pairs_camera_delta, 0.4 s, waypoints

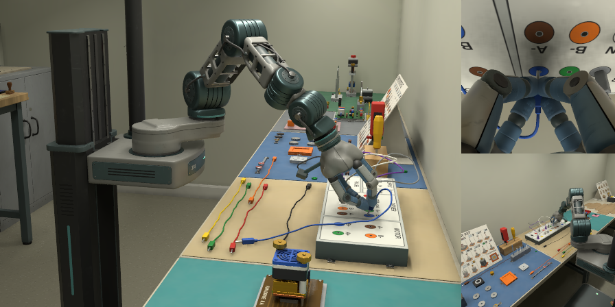R 321 114 1389, 54 84 9, 72 -52 46, 7, tips 0 -9 156, 8 0 157, 0 17 155, -17 0 155. Base. Camera 525, 1 -97 -24

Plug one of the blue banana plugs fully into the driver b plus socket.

position x=+4 y=+3 z=+1 rotation rx=+0.4 ry=+0.0 rz=+0.0 grip=-7 thumb thumb_x=+0 thumb_y=+18 thumb_z=-11 index index_x=-28 index_y=+0 index_z=-20 middle middle_x=+0 middle_y=-24 middle_z=-15 ring ring_x=+24 ring_y=+0 ring_z=-15 | base forward=+0 left=+0 turn_left=+0.0
